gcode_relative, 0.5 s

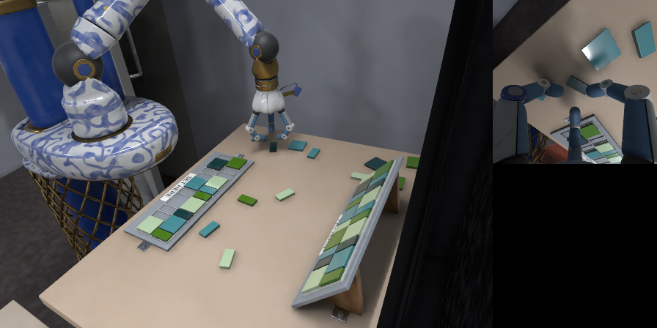R 420 267 35, 0 0 -100, 45 -89 0, 38, tips 0 -27 133, 23 13 132, -23 14 133. Base. Camera 865 -470 523, -50 67 -55, 84 53 -12

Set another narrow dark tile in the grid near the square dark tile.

G91 G1 X1.5 Y6.2 Z-7.6 A0.0 B-0.4 C-1.6 S37.8
